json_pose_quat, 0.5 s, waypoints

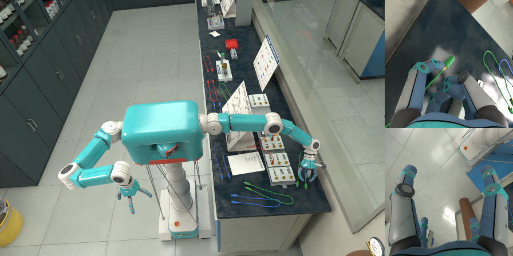R 401 -120 1186, 0 0 -100, 0 100 0, 126, tips 0 -73 123, 72 0 123, 0 72 123, -72 0 123. L 218 802 888, 62 -13 -78, 76 -15 63, 0, tips 0 -16 98, 20 0 123, 0 16 73, -20 0 124. Base. Camera 942 216 2226, -67 -4 -74, 4 100 -8
{"right": {"position": [0.401, -0.120, 1.186], "rotation": [0.001, 0.000, -1.000, 0.000], "gripper": 0.126, "thumb": [0.000, -0.073, 0.123], "index": [0.072, 0.000, 0.123], "middle": [0.000, 0.072, 0.123], "ring": [-0.072, 0.000, 0.123]}, "left": {"position": [0.218, 0.802, 0.888], "rotation": [0.263, 0.728, 0.598, 0.208], "gripper": 0.000, "thumb": [0.000, -0.016, 0.098], "index": [0.020, 0.000, 0.123], "middle": [0.000, 0.016, 0.073], "ring": [-0.020, 0.000, 0.124]}, "base": [0.000, 0.000, 0.000]}

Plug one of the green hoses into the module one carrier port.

{"left": {"position": [0.211, 0.805, 0.889], "thumb": [0.000, -0.023, 0.085], "middle": [0.000, 0.018, 0.079]}}
